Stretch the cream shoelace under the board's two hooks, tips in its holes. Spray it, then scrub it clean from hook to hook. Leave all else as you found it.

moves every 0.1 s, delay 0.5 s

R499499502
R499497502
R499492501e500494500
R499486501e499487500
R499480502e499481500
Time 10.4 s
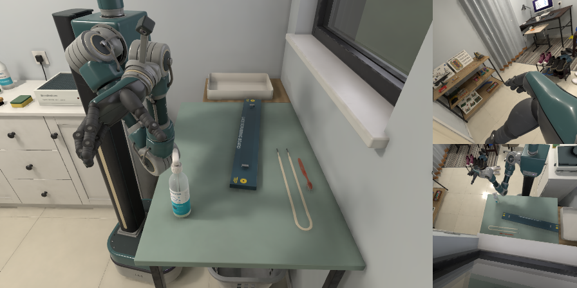C535 R462559338542545421412498453096t515488623i521606624m504606625r487607622l472604602e456620408

R499475502e502476498
R499472502e503474497
R499475501e501476498
R499478501e499479500
R499478501e499479500
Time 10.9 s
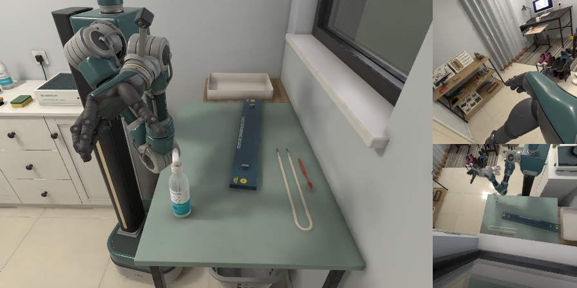C535 R462554338541545421412498453096t515488623i521606624m504606625r487607622l472604602e456615407

R499477502e499479500
R499476502e500477499
R499477502e500478500
R499478502e499479500
R499478502e499479500
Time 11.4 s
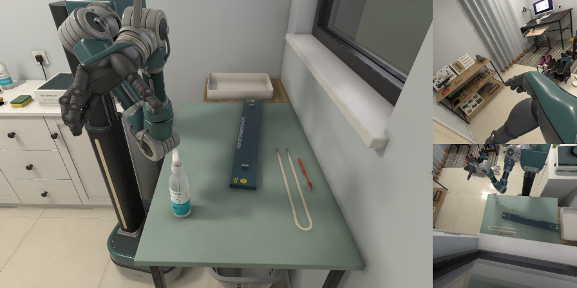C535 R462542338541545421412498453096t515488623i521606624m504606625r487607622l472604602e457603407

R499477501e499479500
R499477501e500478500
R499479502e498480501
R499484502e494484504
R499491502e495491504
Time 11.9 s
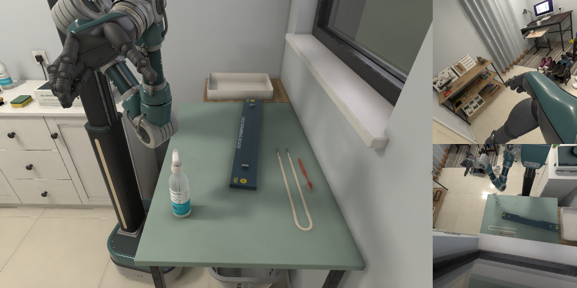C535 R462530338541545421412498453096t515488623i521606624m504606625r487607622l472604602e457591407

hold
hold
hold
hold
hold
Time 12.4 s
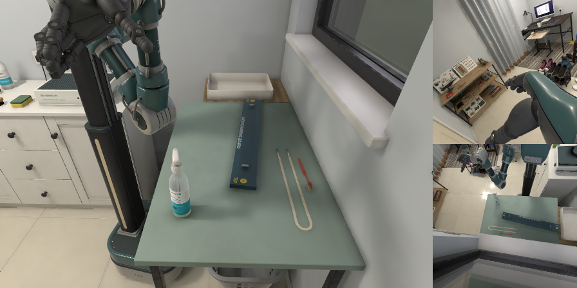C535 R462521338541545421412498453096t515488623i521606624m504606625r487607622l472604602e456582408

B500500503
B500500512
B500500525
B500500539
B500500551
B500500560
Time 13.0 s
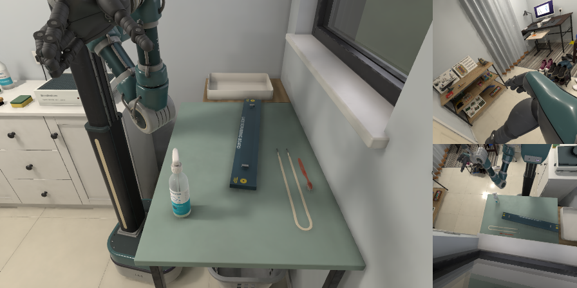C535 R463521338542545421412498453096t515488623i521606624m504606625r487607622l472604602e456582408

B500500568
B500500574
B500500579
B500500581
B500500582
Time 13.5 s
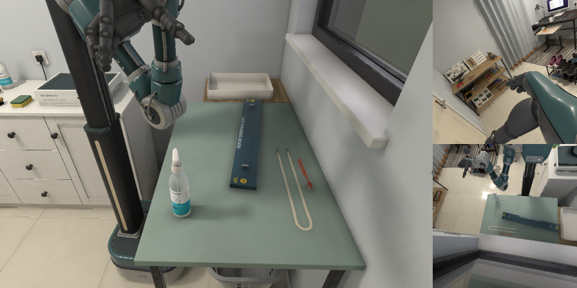C535 R483521348553545428420498440096t515488623i521606624m504606625r487607622l472604602e466582416

B500500579
B500500575
B500500568
B500500560
B500500549
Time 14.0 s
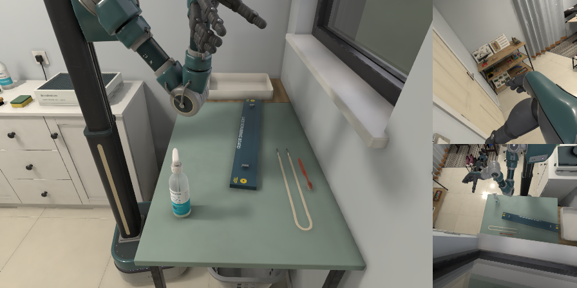C535 R516521374571545445439498420096t515488623i521606624m504606625r487607622l472604602e481582435

B500500538
B500500526
B500500513
hold
hold
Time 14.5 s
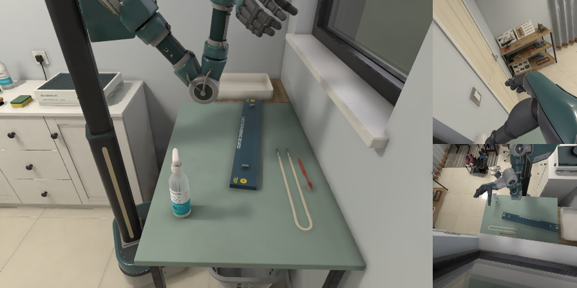C535 R538521403581545463460498409096t515488623i521606624m504606625r487607622l472604602e490582454

hold
hold
hold
hold
Ri499500500m500490500r500497501
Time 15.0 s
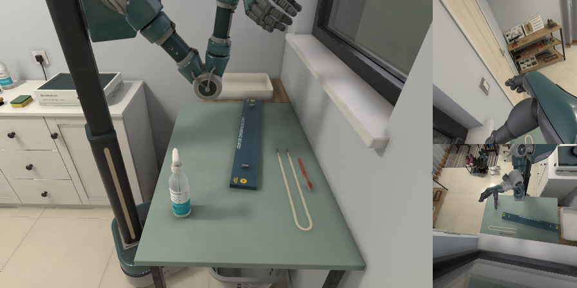C535 R541521409583545467464498407096t515488623i521606624m504606625r487607622l472604602e491582458

Ri497500500m500466493r500476499l501488505
Ri495500500m501445471r501442481l504457504
Ri495500500m502451457r502440455l507437481
Rm502473461r503461449l506449456
Rm501492479r502489464l503477458
Rm501498493l500498475
Rm500499495l500501494
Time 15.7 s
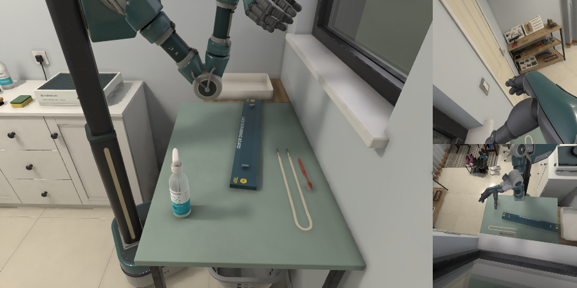C535 R541521409583545467464498407085t515488623i518605624m504571617r487578620l473588608e491582458

Rr500500498l501500498
R498499500499500500500l501500498
R498497499498501500500l500501497
R498496497495502500500l500500498
R498494496493504501500l500500499e497503486
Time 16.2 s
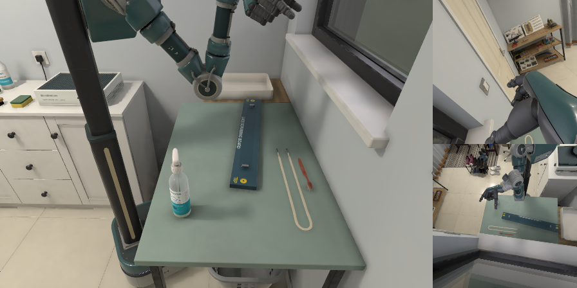C535 R541521409583545467464498407072t515488623i515605624m506544577r490540568l478538562e491582458

R498492495490505501500e497504481
R498489495488506501500e496504478
R498487495485506501500e494504475
R498485496482507502500e493504471
R499483498479507502500e492504467
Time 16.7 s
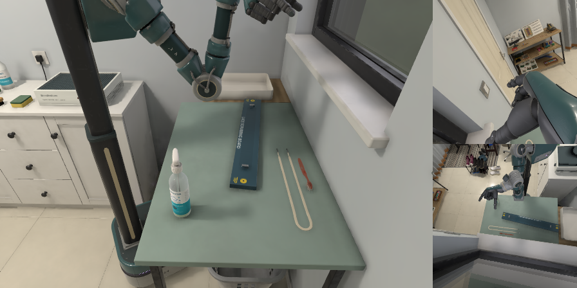C535 R541519408581543460460490409072t515488623i515605624m506543575r490540566l479539560e490583455

R500481501476507502500e490502463
R502480506473507502500e488500459
R503480512470506502500e487498456
R505480518467505501500e486495454
R507482525464504502500e485491452
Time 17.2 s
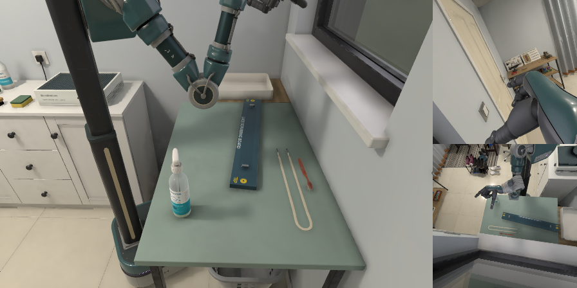C535 R541513405575532442452466419072t515488623i515605624m506543575r490540566l479539560e487584442

R509487533461503502500e485486450
R511495542458501503500e484481449
R513505549455499504500e484476449
R514517556452496505500e485470449
R513533560450494507500e487464451
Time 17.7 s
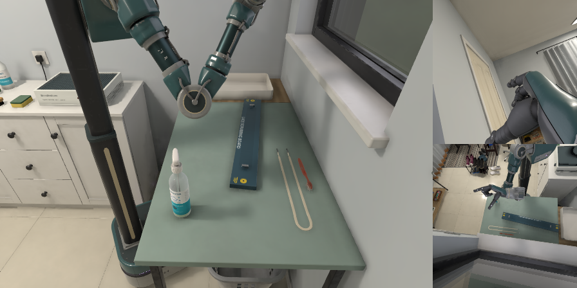C535 R543502411566497425447428455072t515488623i515605624m506543575r490540566l479539560e481582420

R510551564447490508500e490458454
R503573569444483509500
R492595571445472513500
R478607567451464519500e499465478
R466607558460461525500e499477487
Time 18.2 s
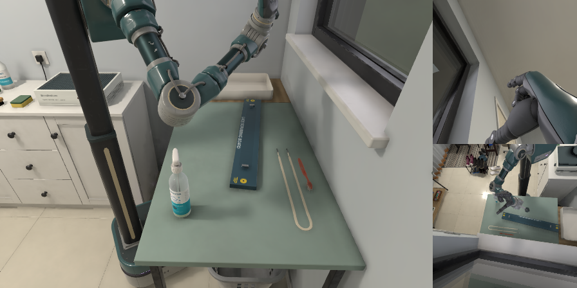C535 R552508441572446456455416530072t515488623i515605624m506543575r490540566l479539560e473570395

R461599547468464529500e501487494
R462588536473469533500e504491497
R467577528476476536500e505494499
R473566523478483537500e507495501
R479555520480489537500e509498504
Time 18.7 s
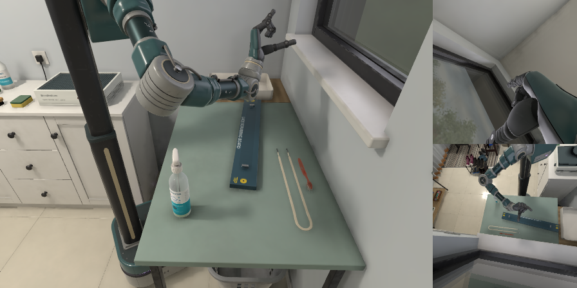C535 R546553475585462536448444564072t515488623i515605624m506543575r490540566l479539560e471552381

R484548516482495536500e510499505
R489542512483500535500e511500506
R492537508484505534500e511499506
R495532504485510532500e510500506
R498529500486513529500e510499505
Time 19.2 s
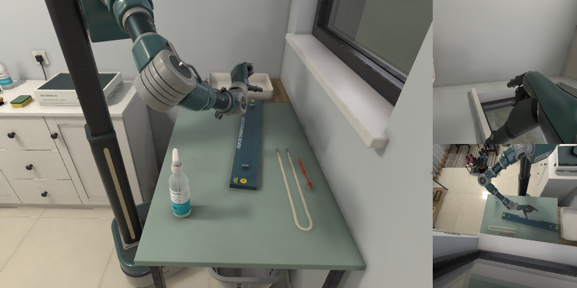C535 R531595490565533568459440569072t515488623i515605624m506543575r490540566l479539560e473551381

R501525497487516526500
R504521495488519523500
R506517493490522520500e509498505
R508513492492524517500e509498505
R512508491494525513500e509497505
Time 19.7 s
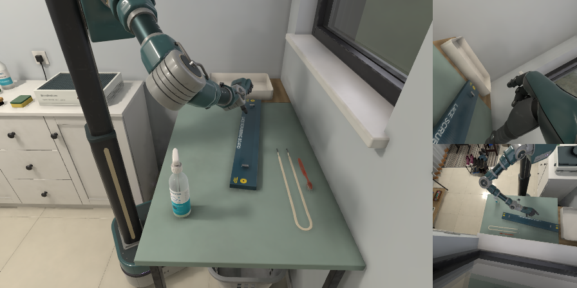C535 R527618493535582544506451587072t515488623i515605624m506543575r490540566l479539560e478552385

R513506491496526511500e508498505
R514503491498526509500e508498505
R515499490499526506500e508498505
R515497489500526504500e507498504
R516495487501525501500e506497503
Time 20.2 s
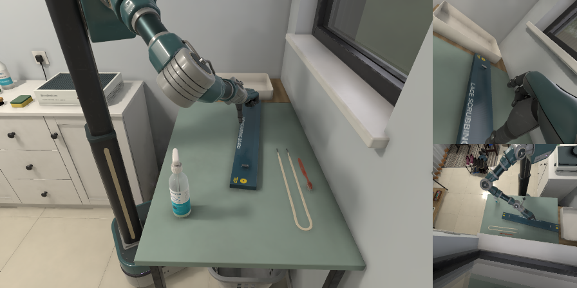C535 R531626488520595522550470582072t515488623i515605624m506543575r490540566l479539560e483551388

R515496485502524499500e506496503
R515496481502522497500e504495501
R514496478501521496500e503495500
R513497474500519495500e502494498
R511497472500518494500e501493497
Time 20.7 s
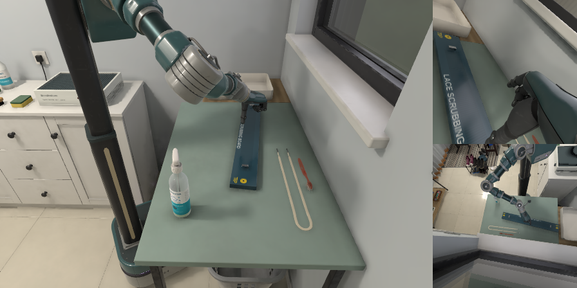C535 R539626482518597514583477550072t515488623i515605624m506543575r490540566l479539560e487550390

R510498470499516494500e500493496
R508498471499513494500e500492496
R506497473499511493500e499494496
R505497477499509494500e499494496
R503497481498507495500e499496497
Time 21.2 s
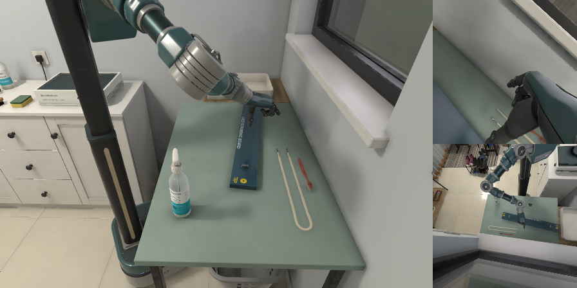C535 R547624469529595508594470517072t515488623i515605624m506543575r490540566l479539560e488548390

R502497486499505496500e499496498
R500498492499504497500
R499499496
hold
R499499500
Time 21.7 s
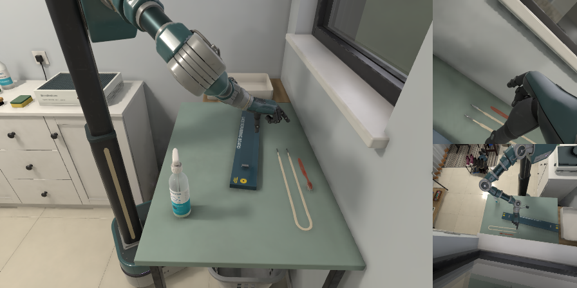C535 R551623455540592500592460499072t515488623i515605624m506543575r490540566l479539560e488545388

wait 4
R498498501
R497498501
hold
hold
hold
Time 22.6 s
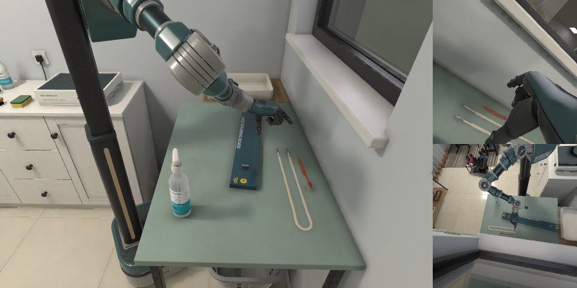C535 R552622453542591498591458496072t515488623i515605624m506543575r490540566l479539560e488544388

R504507501500500505500t500504501i500490502
R509514502501500510500t500510501i500484501
R513520503501500515500t500511501i500484497
R515522502501500517500t500512500i500488491
R516523502501500518500t500510495i501489483
R516523502501500518500t500512488i501490486
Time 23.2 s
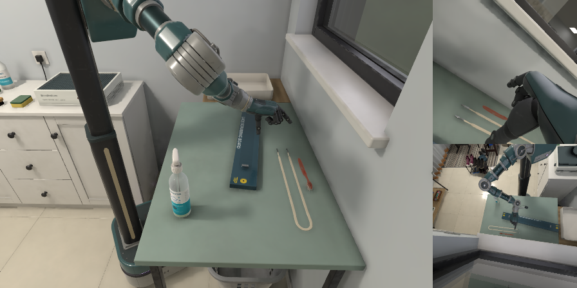C535 R552622453542591498591458497071t515488623i515605624m506543575r490540566l479539560e488544388

R513520503501500515500t500512483i501490491
R510515502500500512500t501510487i501490498
R504508501500500507500t501511493i501489500
Rt501511497i500495500
R498499500t501511499i501495500
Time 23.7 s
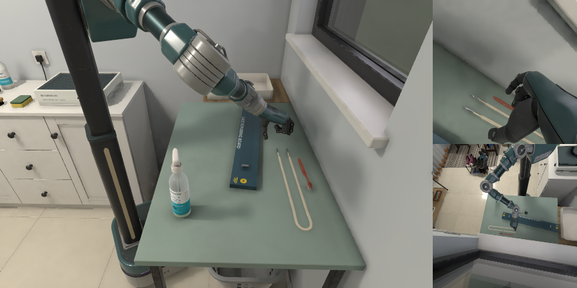C535 R559634454514599500599486496041t515506622i516580612m506543575r490540566l479539560e493547393

Rt500500499i501498499m500500499
Rt500503498i501492497m500500497r500500498l500501498
Rt500497500i500499500m500501500r500501500l500501500
Rt500502500m500500501
Rt501503501r500500501l500500501
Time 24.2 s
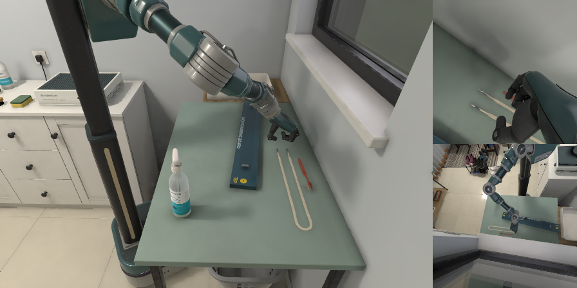C535 R562640455499600500600501496017t517523607i517567608m506543575r490540566l479539560e495548396

R498503500t501506499i501495498m500500499r500500499l500500499
R498513500t501502500i500501500m500501500r500499500l500499500
R498523500t500501500m500500501
R498529501m500500501r500500501e501514511
R498528500e502514512
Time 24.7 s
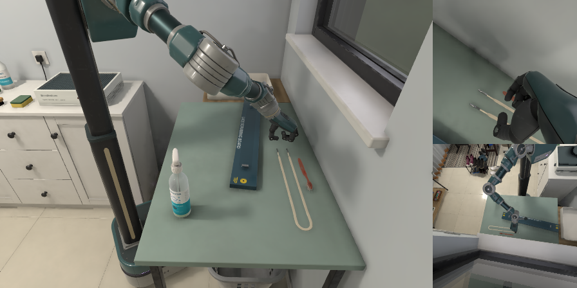C535 R562640454500600500600500496013t517526606i518564607m506544574r490541566l478540560e495549396

R498524501
R498518500
R498509500
hold
hold
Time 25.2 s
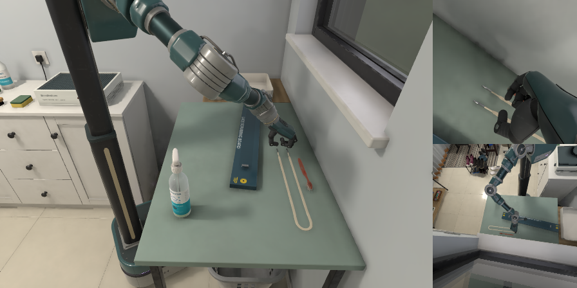C535 R562650454500600500600501496010t518530606i518565607m506544574r490540566l478539560e495554401

hold
R499501500
R499503500
R499504501
R499504501
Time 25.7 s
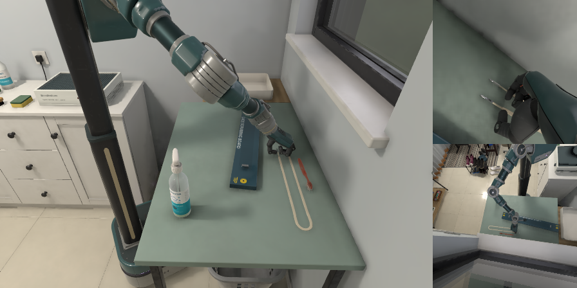C535 R562656454500600500600500496010t518530606i518565607m506544574r490540566l478539560e495557403

R498504501
R498504500
R499503500
R499503501
R498499501
Ri499500502
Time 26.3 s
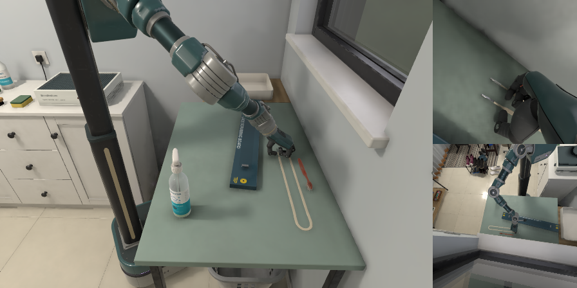C535 R562658454500600500600500496010t518530606i518565607m506544574r490540566l478539560e495559404

R499499500
hold
hold
hold
Rt500504500i501496500
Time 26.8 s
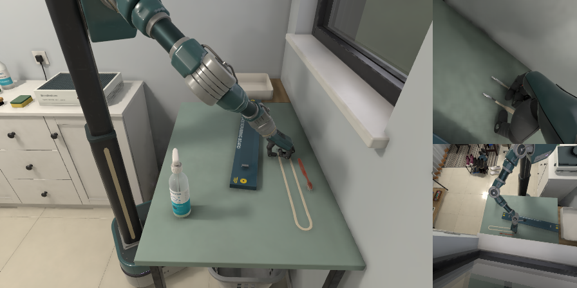C535 R562659454500600500600500496010t518530606i518565607m506544574r490540566l478539560e495559404

Rt500505500i501495500
Ri501495500
Ri500495500
Ri500495500
Rt500501500i500495500
Rt500502500i501495500
Rt500503500i501496500
